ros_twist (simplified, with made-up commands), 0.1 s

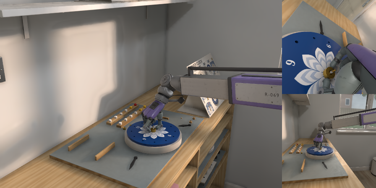R 721 -106 55, 1 -1 -100, 27 96 -1, 11, tips 18 25 104, 17 70 106, 7 32 73, -8 29 67, -17 31 58. Base. Camera 139 887 650, 51 -79 -34, -84 -55 1

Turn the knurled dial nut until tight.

twist: {linear: {x: -0.003, y: 0.006, z: 0.001}, angular: {x: 0.01, y: 0.03, z: 2.10}}
gripper: {position: 0.012}
thumb: {thumb_x: 0.000, thumb_y: 0.000, thumb_z: 0.000}
index: {index_x: 0.000, index_y: 0.013, index_z: 0.003}
middle: {middle_x: 0.000, middle_y: 0.000, middle_z: 0.000}
ring: {ring_x: 0.000, ring_y: 0.000, ring_z: 0.000}
little: {little_x: 0.000, little_y: 0.000, little_z: 0.000}
cmd_vel: {linear: {x: 0.000, y: 0.000}, angular: {z: 0.00}}
